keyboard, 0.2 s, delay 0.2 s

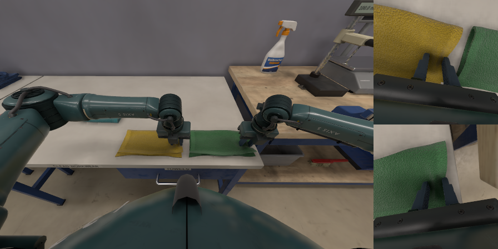R 242 417 301, 0 98 18, 100 1 -5, 27. L -42 417 305, 1 98 18, 100 0 -6, 27. Base. Head 0 46. Camera 1255, 0 72 70, 100 0 0

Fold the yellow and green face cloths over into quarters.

R> a2 f1 x9 L> a2 x10
